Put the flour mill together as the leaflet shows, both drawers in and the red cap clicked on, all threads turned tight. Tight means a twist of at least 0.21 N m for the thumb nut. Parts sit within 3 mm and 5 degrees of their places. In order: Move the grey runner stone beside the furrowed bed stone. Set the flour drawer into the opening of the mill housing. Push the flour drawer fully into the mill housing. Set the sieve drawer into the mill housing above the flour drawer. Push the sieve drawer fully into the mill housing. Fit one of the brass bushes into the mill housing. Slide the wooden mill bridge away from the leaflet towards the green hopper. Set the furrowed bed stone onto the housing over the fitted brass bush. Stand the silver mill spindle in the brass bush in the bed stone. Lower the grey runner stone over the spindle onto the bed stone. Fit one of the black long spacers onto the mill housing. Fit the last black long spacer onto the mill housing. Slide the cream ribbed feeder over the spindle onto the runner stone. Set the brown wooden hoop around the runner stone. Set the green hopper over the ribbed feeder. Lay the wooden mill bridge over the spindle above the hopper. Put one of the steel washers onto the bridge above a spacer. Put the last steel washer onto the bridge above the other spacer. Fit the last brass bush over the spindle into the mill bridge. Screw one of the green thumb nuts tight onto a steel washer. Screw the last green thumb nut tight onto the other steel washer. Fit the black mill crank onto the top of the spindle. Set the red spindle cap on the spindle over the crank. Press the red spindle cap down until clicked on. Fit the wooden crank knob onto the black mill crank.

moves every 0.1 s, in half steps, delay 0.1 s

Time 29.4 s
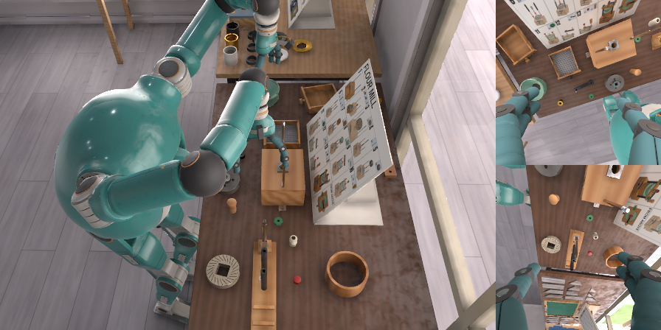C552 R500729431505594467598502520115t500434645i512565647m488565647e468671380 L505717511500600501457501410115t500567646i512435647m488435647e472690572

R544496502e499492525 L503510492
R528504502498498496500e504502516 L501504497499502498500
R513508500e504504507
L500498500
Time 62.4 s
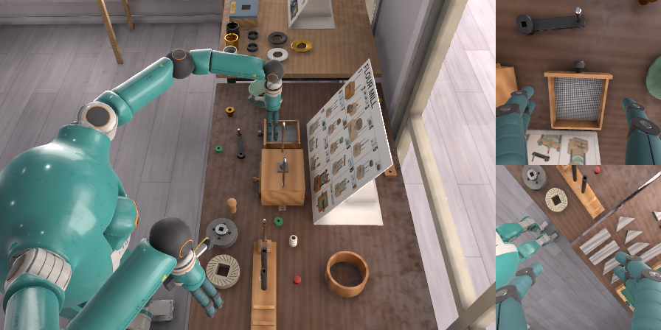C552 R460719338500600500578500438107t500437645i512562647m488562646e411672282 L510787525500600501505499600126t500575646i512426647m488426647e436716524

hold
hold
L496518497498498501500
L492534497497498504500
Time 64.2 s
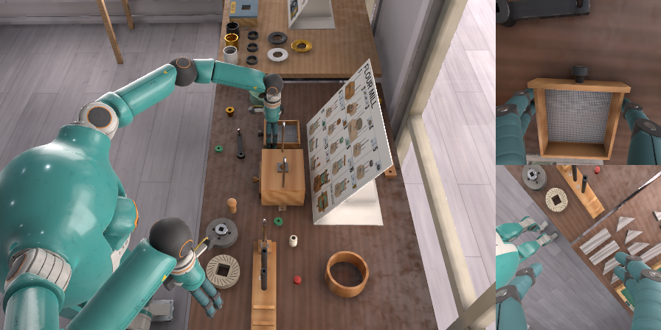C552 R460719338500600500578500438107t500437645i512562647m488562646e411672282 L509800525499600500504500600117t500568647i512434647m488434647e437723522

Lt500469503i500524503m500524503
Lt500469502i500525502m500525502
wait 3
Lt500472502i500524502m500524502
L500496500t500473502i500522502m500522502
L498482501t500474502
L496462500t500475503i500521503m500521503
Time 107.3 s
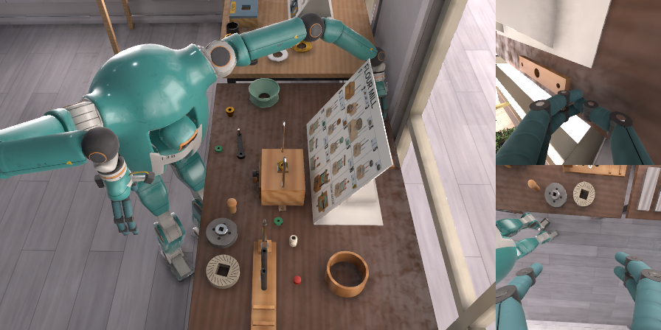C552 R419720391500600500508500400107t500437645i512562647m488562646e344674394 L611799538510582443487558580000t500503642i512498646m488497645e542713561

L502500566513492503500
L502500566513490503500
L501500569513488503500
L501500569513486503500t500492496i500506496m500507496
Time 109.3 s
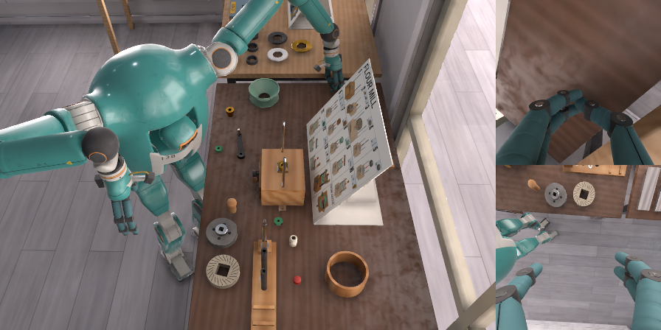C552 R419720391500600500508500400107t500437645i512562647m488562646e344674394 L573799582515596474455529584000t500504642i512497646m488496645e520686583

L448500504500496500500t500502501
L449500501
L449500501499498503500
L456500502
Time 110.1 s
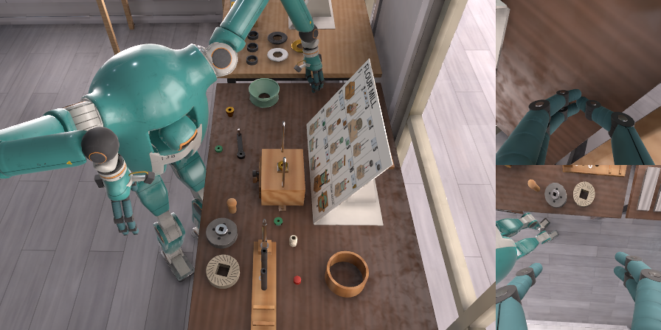C552 R419720391500600500508500400107t500437645i512562647m488562646e344674394 L556799582516595475453530583000t500505643i512496646m488495646e509679587

Lt500495498i500505498m500505498
L502498499t500499500i500501500m500501500
L503486496500502500500t500508502i500493501m500493501
L509472491502504499500t500522503i500478502m500479502
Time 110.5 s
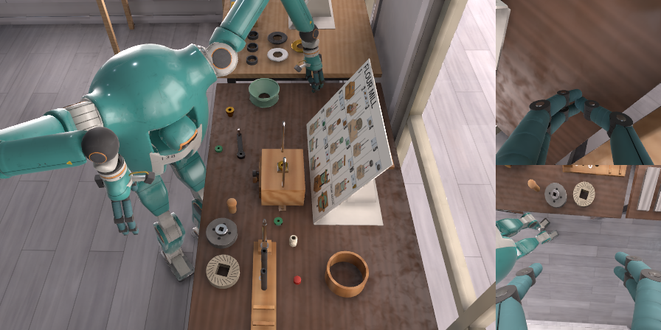C552 R419720391500600500508500400107t500437645i512562647m488562646e344674394 L556799582515596475453530583000t500504643i512497646m488496646e509679587

L526468471503514496500t500525502i500474501m500474501
L546470450505526493500t500525500i500477500m500477500
L560480436510544488500i500484499m500485499
L564488432510558484500t500508500
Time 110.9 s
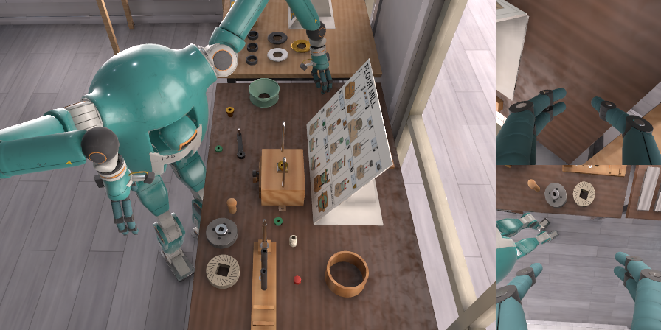C552 R419720391500600500508500400107t500437645i512562647m488562646e344674394 L563792575515596476467528590043t500531645i512472647m488471647e510675583

L566492431509564482500m500496500
L564494432507564478500i500499500
L563496434504564478500t500499500
L565498433502566477500
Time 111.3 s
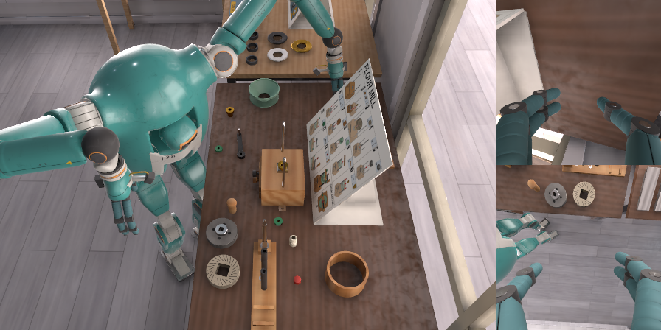C552 R419720391500600500508500400107t500437645i512562647m488562646e344674394 L577791560517595474516524596054t500536645i512465647m488466647e517678580

L561500435499564476500
L561502435497564477500
L564502436494564479500
L564504436490562480500
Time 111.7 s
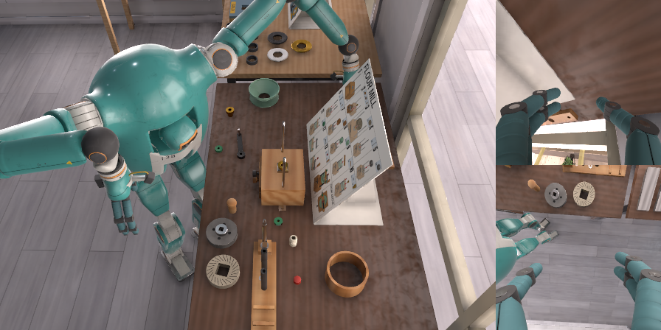C552 R419720391500600500508500400107t500437645i512562647m488562646e344674394 L589791547518592465558518579053t500535645i512466647m488466647e524687579

L564506436488558481500
L562508437489554483500
L555514445491542487500
L544518455494530492500
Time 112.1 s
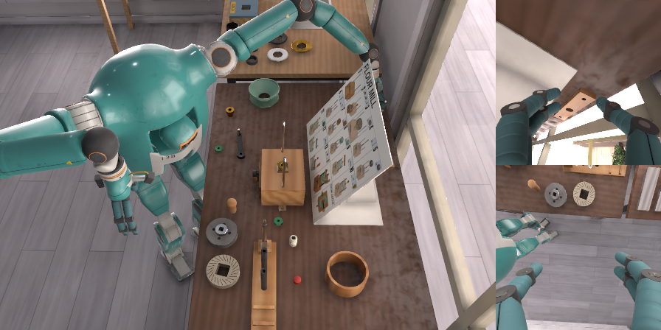C552 R419720391500600500508500400107t500437645i512562647m488562646e344674394 L604792531510586450590513541053t500535645i512466647m488466647e534700571

L533518468496518496500
L520516478498508496500
L511510490499502498500
hold
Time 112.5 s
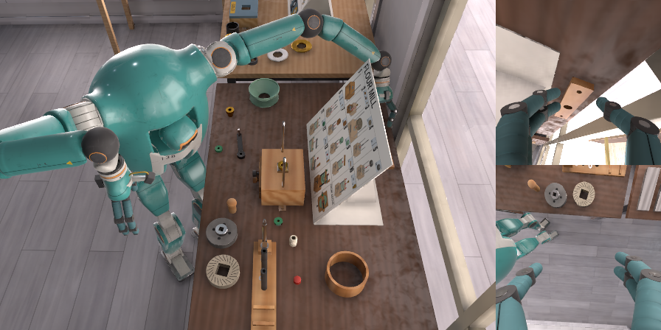C552 R419720391500600500508500400107t500437645i512562647m488562646e344674394 L610796525506584447595511529053t500535645i512466647m488466647e541710563

hold
hold
L499508494
L500518487500502500500
L501522484
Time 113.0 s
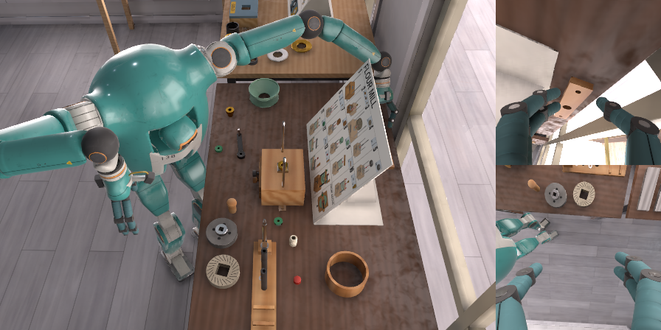C552 R419720391500600500508500400107t500437645i512562647m488562646e344674394 L610796524507584446595511529053t500535645i512466647m488466647e541711562

L501518488502502499500
L500516491
L499514494
hold
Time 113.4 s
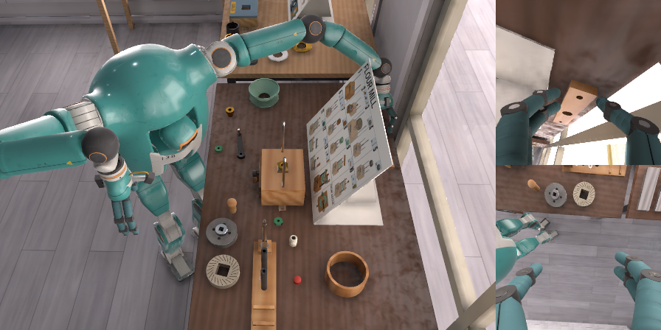C552 R419720391500600500508500400107t500437645i512562647m488562646e344674394 L610801521506585447595511528053t500535645i512466647m488466647e542714560

hold
Lt500501501
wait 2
L499506498t500492501i500509500m500508500
Lt500497500i500503500m500502500
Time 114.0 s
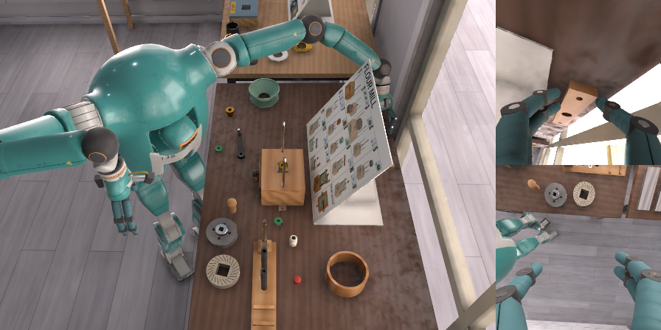C552 R419720391500600500508500400107t500437645i512562647m488562646e344674394 L610801521507584447595510528052t500535645i512466647m488466647e542714560

Lt500488497i500509498m500509498
Lt500477492i500517495m500517495
Lt500471489i500522493m500522493
Lt500477491m500521494
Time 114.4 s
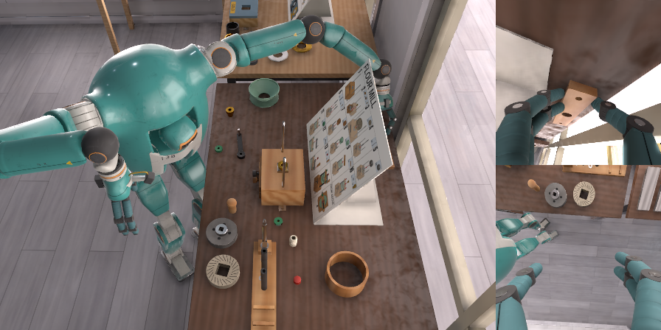C552 R419720391500600500508500400107t500437645i512562647m488562646e344674394 L610801521506584447595511528035t500525644i512473646m488473646e542714560

Lt500478492i500522494m500521494
L500504500500500500500
hold
hold
L501504520t500479492i500520494m500520494
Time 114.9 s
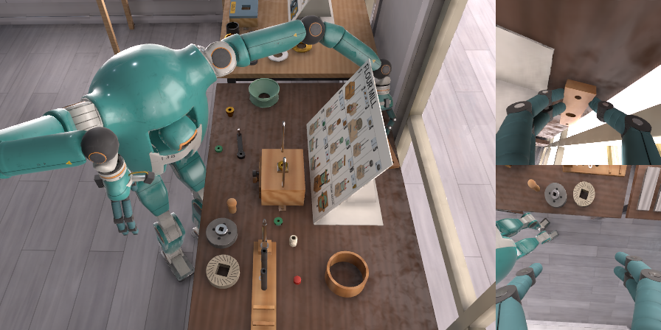C552 R419720391501600500508500400107t500437645i512562647m488562646e344674394 L610801521506584446595511528033t500523644i512474646m488474646e542715560

L499504538
L499504552502498499500t500480493i500519494m500518494
L498502555t500481493
L499502559502498499500
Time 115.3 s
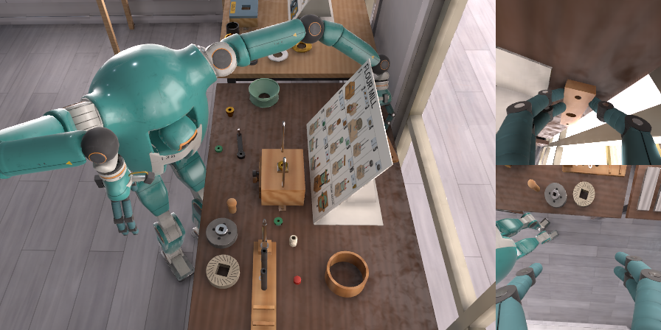C552 R419720391501600500508500400107t500437645i512562647m488562646e344674394 L610801528506584446595511529033t500524644i512474646m488474646e542715561

L499502559500496500500m500517495e496500509
L498502562500494500500
L497502564502494499500
L495502570502492499500t500484495i500516496m500515496
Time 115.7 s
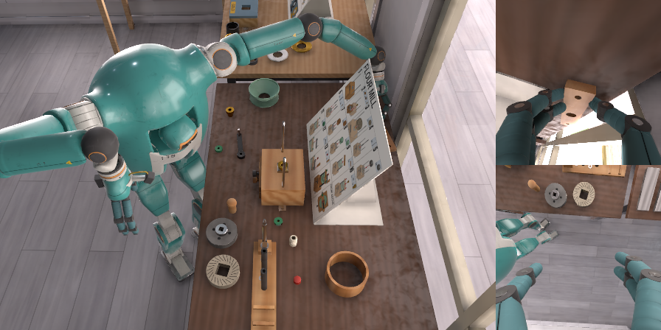C552 R419720391501600500508500400107t500437645i512562647m488562646e344673394 L610801541508584446594511532033t500524644i512474646m488474646e541715564

L490502568502490499500t500482494i500518495m500517495
L487502567502488499500
L482502567502484499500
L473502561501478502500i500517495m500516495
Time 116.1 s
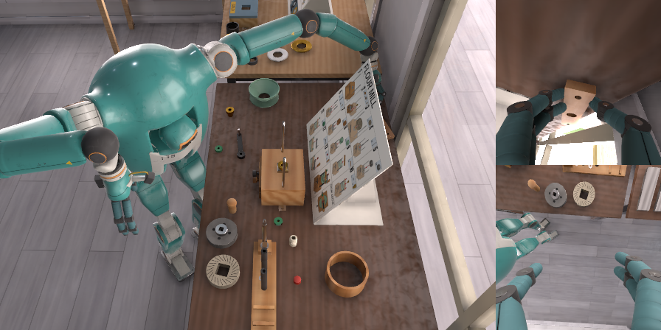C552 R419720391500600500508500400107t500437645i512562647m488562646e344674394 L608801556513584447591511540033t500524644i512474646m488475646e538714568

L462502557501472502500
L453502549500466500500
L447502542502464499500t500483494m500515495
L441502534502460499500
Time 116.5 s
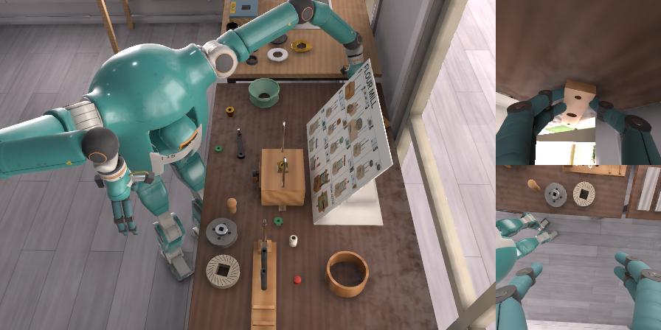C552 R419720391500600500508500400107t500437645i512562647m488562646e344674394 L600801567524584451580511559033t500524644i512474646m488475646e534704574

L436502528501456502500
L433502518501462502500
L433502514501470502500
L433502509500474500500e467464514
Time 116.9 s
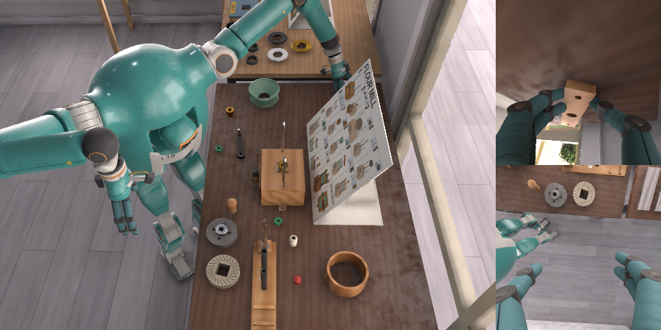C552 R419720391500600500508500400107t500437645i512562647m488562646e344674394 L586801572538584461559511580033t500524644i512474646m488475646e528691577

L431504506500476500500
L429504502499482503500
L430504504499486503500
L436504501500490500500
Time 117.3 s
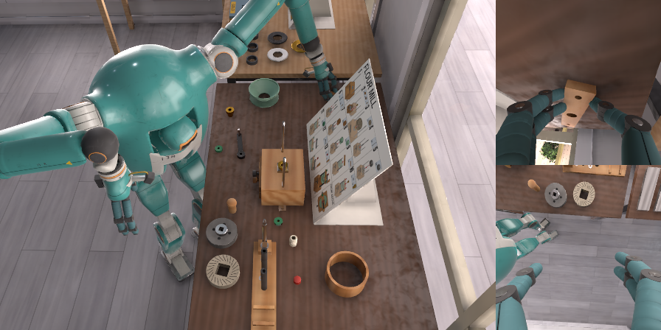C552 R419720391501600500508500400107t500437645i512562647m488562646e344674394 L572801574543584467545511589033t500524644i512474646m488475646e520683580

L439504499501494502500
L444504499501498502500
L447504502
L456504502
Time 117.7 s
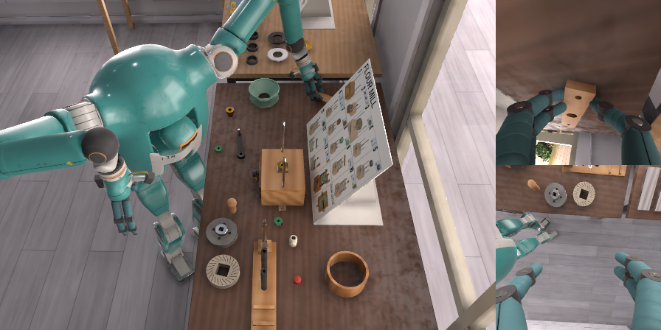C552 R419720391500600500508500400107t500437645i512562647m488562646e344674394 L559801574545584469540511591033t500524644i512474646m488475646e516680582

L467504501
L482504500
hold
hold
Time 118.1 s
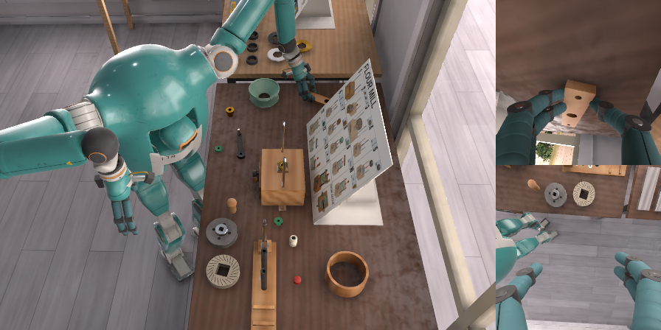C552 R419720391500600500508500400107t500437645i512562647m488562646e344674394 L553801575545584469540511591033t500524644i512474646m488475646e514678582

hold
Lt500491498i500508498m500507498
Lt500501500i500501500m500501500
Lt500501500i500499500m500498500
Lt500502500i500497500m500497500
Lt500503500i500496500m500495500
Lt500508500i500492500m500492500
L504502498t500510501i500491501
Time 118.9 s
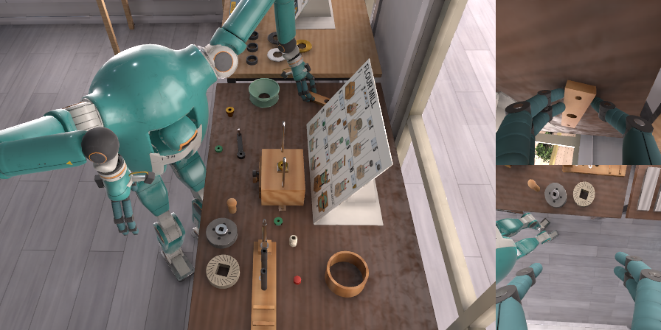C552 R419720391500600500508500400107t500437645i512562647m488562646e344674394 L553801575545584470540511591038t500527644i512472646m488473646e514678582

Lt500511501i500491500m500495500
Lt500511502i500497501
Lt500510502m500498501
Lt500510501i500502500
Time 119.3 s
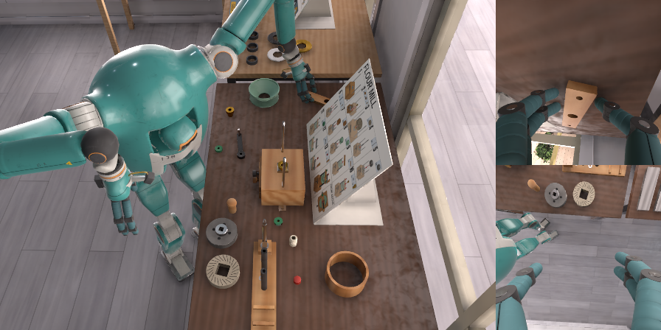C552 R419720391501600500508500400107t500437645i512562647m488562646e344674394 L552801575545584470541511591053t500534645i512463647m488466646e514678582

Lt500509501
Lt500508501
L505504502
hold
R511502499t500496500i500503499m500504500 L504494503
R530508498500498500500 L502474504t500505501
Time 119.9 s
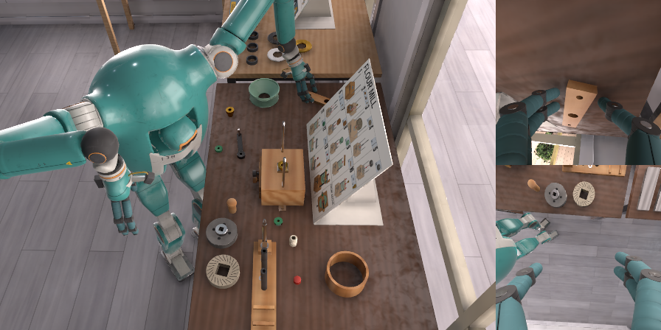C552 R419720391501600500508500400107t500437645i512562647m488562646e344674394 L552801575545584470541511591056t500538645i512465647m488465647e514678582

R547528496500494500500 L508452503501502502500t500498500
R556556492500490500500i500502500 L516436501504506504500t500495500
R558574491500488500500 L536440495512512510500t500494499
R555576493500486500500e551506481 L562458493520518517500
